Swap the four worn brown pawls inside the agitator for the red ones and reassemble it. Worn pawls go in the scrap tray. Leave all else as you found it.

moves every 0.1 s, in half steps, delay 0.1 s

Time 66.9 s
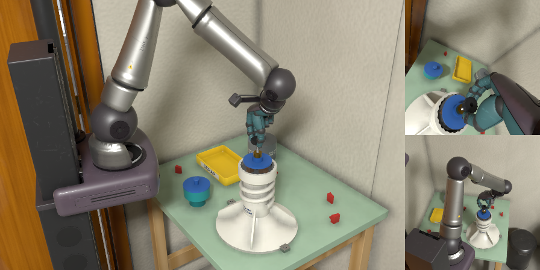C529 R528660527500600500478500598025t515523624i524562625m507563625r490541557l478541552e473553519

R483562613500508500500r500501499
R491592619500520500500r500501499
R500616616500540500500t501514497r500502499
R511630609501560498500t501516496i498492497m500493497
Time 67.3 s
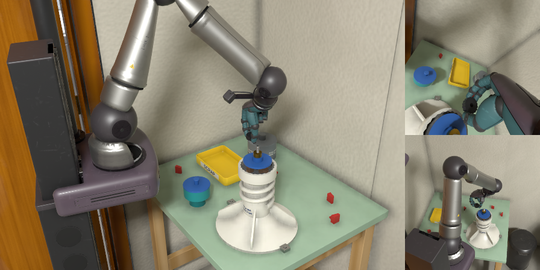C529 R526666543500600500481500598025t515522624i524562625m506563625r490542556l478542551e473554524

R517640596501578498500t502518496i498491497m500492497
R521642584501590498500i498490497
R521636567500594500500
R521628552500594500500
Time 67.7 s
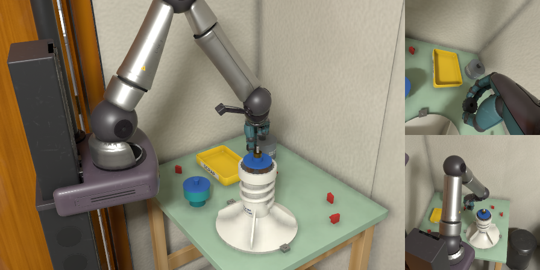C529 R529687560500600501517499599025t515523624i523562625m506562625r490543556l478542551e481561533

R520622541497594500500e526582600
R520618534498594499500e502596627
R521618532498596499500e475612652
R520618527500598497500
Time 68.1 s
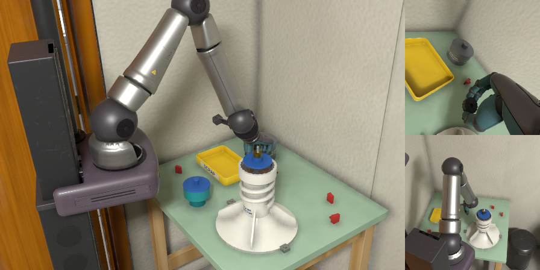C529 R532707568499600500562500578025t516522624i523562625m506562625r490543556l478542551e487573547

R519612521500592497500
R514600515500580497500
R510582507500556497500
R506560502500532497500t501518496
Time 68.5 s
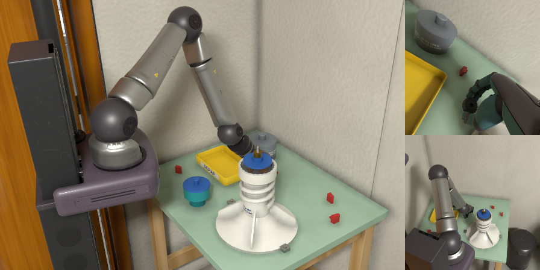C529 R535725572499600500592501540025t516522624i523562625m506562625r490543556l478542551e480592568

R503536500
R501518498500506497500t500512497i499493498m500495498
hold
hold
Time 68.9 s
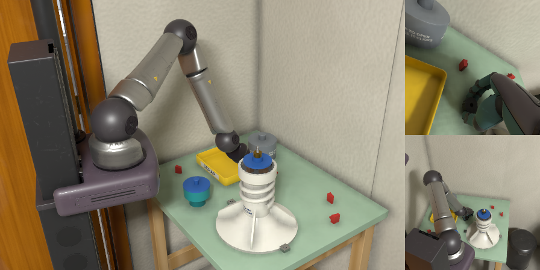C529 R536733573500600500596500526025t515522624i523562625m506562625r490543556l478542551e477601575

Rt501515497i499493498
Rt501517496i499492497m500493497
Rt501513497i499494498m500495498
R500500497t500504500i500498500m500499500
Rt500498500i500501500m500501500
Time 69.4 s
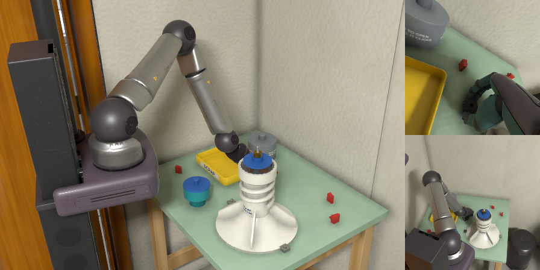C529 R536733573500600500597500526025t515522624i524562625m506562625r490543556l478542551e476601576

R500498497t500496500i500504500m500504500
R500494497t500495500i500507500m500507500
R498476499t500487500i500520500m500518500r500499502l500500503
R500450497t500490500m500515500r500498506l501498505
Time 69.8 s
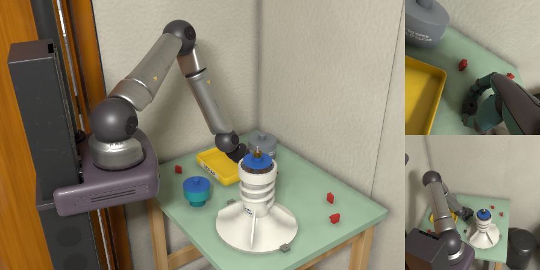C529 R536732573500600500597500526035t515517624i524567625m506568625r490543556l478542551e476601576

R496416492504494498500t500497500i500511500m500510500r500498504l501497506
R490388483507490497500t500503500i500502500m500502500r500498506l500498503
R485366467510484497500i500499500r500499505l500500502
R477354454511480495500l500500502e490358394
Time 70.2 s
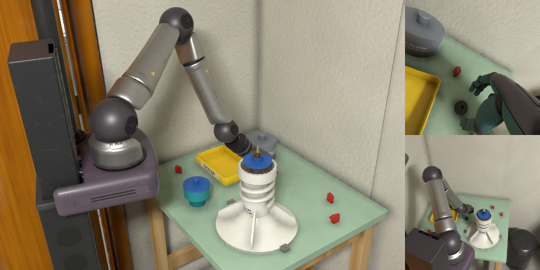C529 R535720572501600502596499529054t515512624i524581625m506580625r490540562l478539557e475591571

R473348439512478494500i500499500l501499503e483356372
R468350428514478495500r500500501e477360353
R468354418512476497500r500500501e470368333
R469360409511476498500
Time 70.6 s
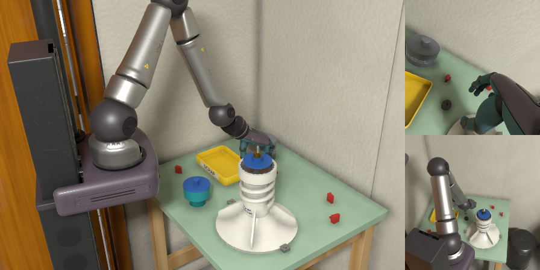C529 R532697563504600508592494539052t515513624i524580625m506580625r490540566l479539559e473569553

R472368399508478499500
R477376392506480499500
R485390388500482500500
R494408385492486501500
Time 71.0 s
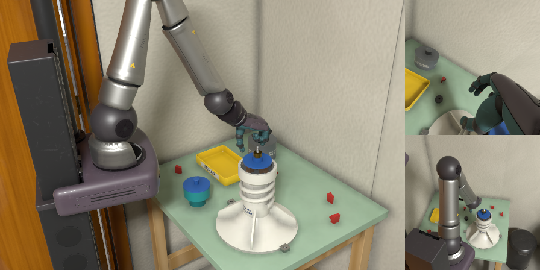C529 R527674546503599514586490551052t515513624i524580625m506580625r490540566l479539560e462548519

R505436383482490504500
R513464389477496505500
R516496416478498504500
R514520446483500503500
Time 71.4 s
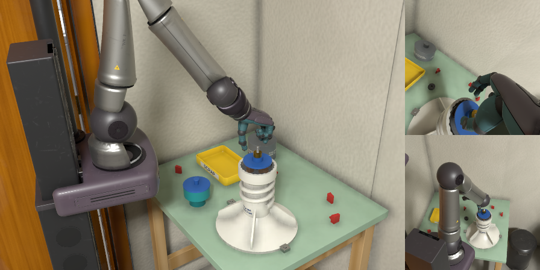C529 R528666529501600504584497554052t515513624i524580625m506580625r490540566l479539560e454545509

R507536473
R504540488
R499530494
hold
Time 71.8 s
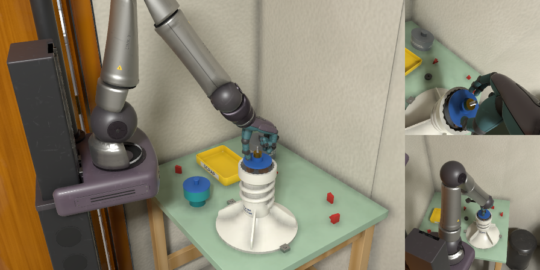C529 R530671526500600500584500554052t515513624i524580625m506580625r490540566l479539560e458546511

R498506499
hold
hold
hold
R498500499t500505500i500495500m500495500
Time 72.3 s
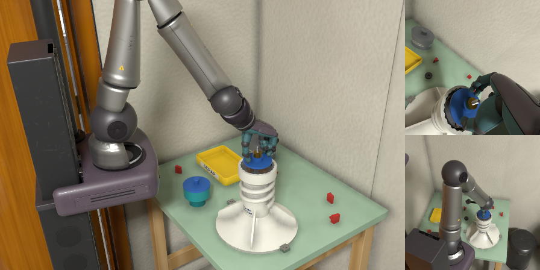C529 R530672525500600500584500554052t515513624i524580625m506580625r490540566l479539560e461547511

hold
R498502499i500495500m500495500
Rt500504500i500495500m500495500
R498502499i500495500m500495500
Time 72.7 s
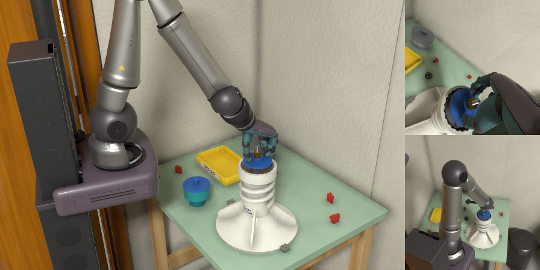C529 R530673526500600500584500554042t515518624i524575625m506575625r490540566l479539560e461547511

Rt500504500i500495500m500495500
Rt500504500i500495500m500495500
Rt500504500i500496500m500495500
Rt500504500i500496500m500495500
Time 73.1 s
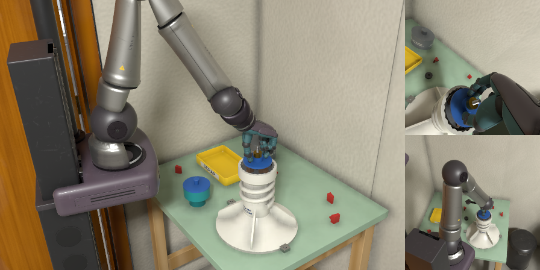C529 R530673526500600500584500554031t515522624i524569625m506569625r490540566l479539560e461547511

Rt500504500i500495500m500495500
Rt500504500m500495500
Rt500499500i500498500m500501500
Rt500507499m500497499r500500499l500501499
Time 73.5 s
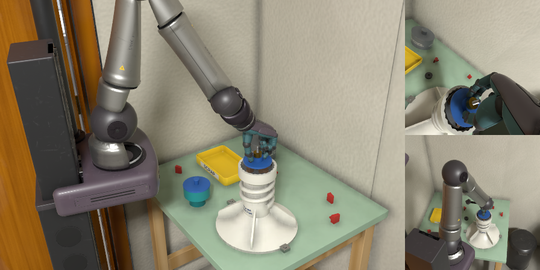C529 R530673526500600500584500554026t515524625i524565626m506565626r490540566l479539560e461547511

Rt501514497i499495499m500495498r500500497l500500498
Rt501519495i499493497m500491496l501500497
Rt501517495r500500497l501500497
Rt501518495i499491497m499490496r500500497
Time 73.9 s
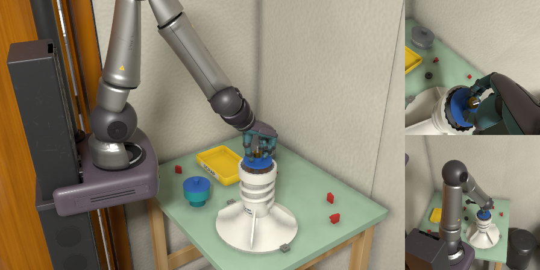C529 R530673526500600500584500554024t515526624i524565625m507565625r490540564l479539557e461547511

Rm499490497r500500497l501501497
R498496499r500500497
R498480499r500500497l500500498
R498462499r500501497l500500498
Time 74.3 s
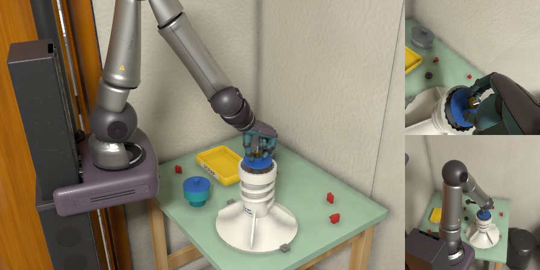C529 R530673526500600500584500554024t515526624i524564625m506564625r490540560l479540554e461547511

R498442499
R498432499
R498428499r499501498l500501499
R500428500
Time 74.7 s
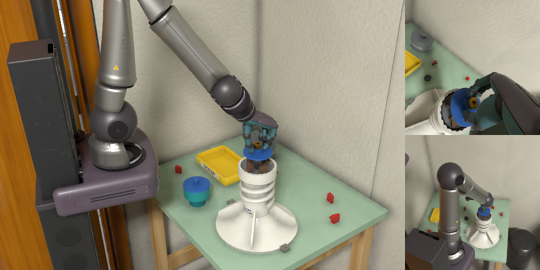C529 R529665526500600500584500554024t515526624i524564625m506564626r490541558l479540552e454545509

R508430506
R518436516
R538464532500496500500t502518495i498492498r500502499l500501499
R559498552500492500500
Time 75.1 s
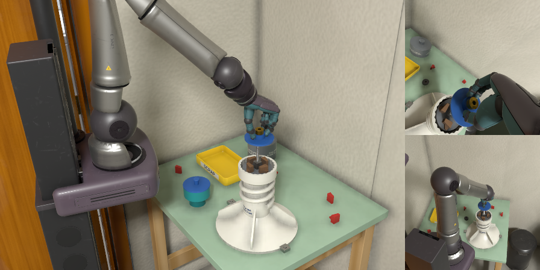C529 R531654527500600500584500555024t515526624i524564625m506564626r490541556l479541552e445544507

R577542568499488502500
R586576579500488500500
R586604582500490500500
R582622581
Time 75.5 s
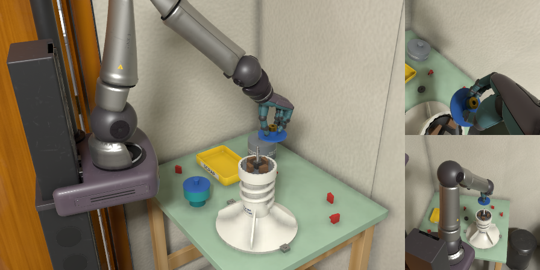C529 R543660537500600499580501559024t516526624i524564625m506564626r490543556l478542551e457546513

R576632577500500500500
R568638573501508498500e639584543
R560642568500516497500e619594568
R553644563498524499500e595606605
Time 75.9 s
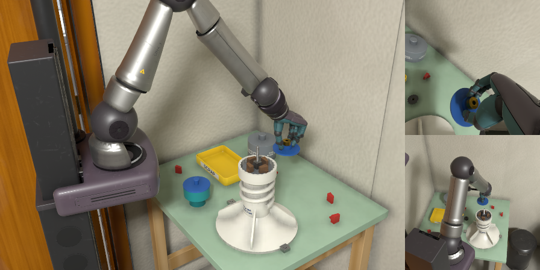C529 R555680550500600500580500559024t516526624i524564625m506564626r490543556l478542551e480557520

R547648558498534499500
R545650554498542499500
R538652550500550497500
R534648545498554496500
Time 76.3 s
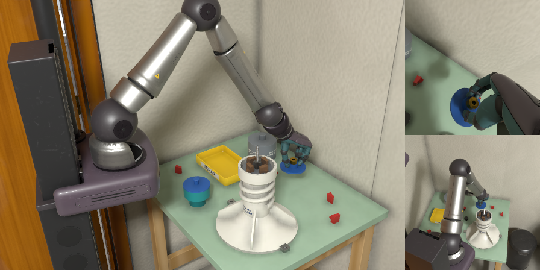C529 R563707561499600499591502541024t516526624i524564625m506564626r490543556l478542551e495579545

R524634535498554496500
R516614526498552496500
R508588513500538497500
R504566505500524497500
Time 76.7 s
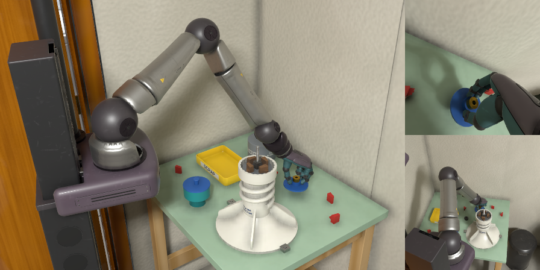C529 R567725565499600498598501517024t516526624i524564625m506564626r490543556l478542551e493597561

R502540501t500518495
hold
R498506499
hold
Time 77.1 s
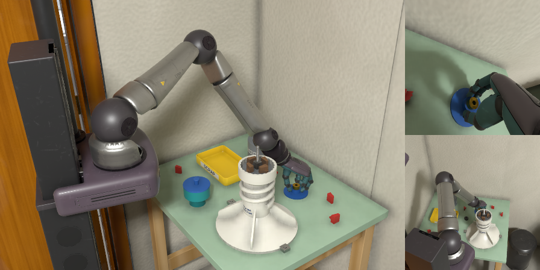C529 R567731566500600498599500510024t515526624i524564625m506564626r490543556l478542551e491607568

hold
R500500497t500509498i499496499m500495498
R500498497t501500500i500500501m500499500
Rt500498500i500502500m500502500
R498494496t500496500i500504500m500504500
R498486496t500491500i500512500m500513500r500499502l500499501
R500472497t500490500i500513500m500513500r500497503l501498505
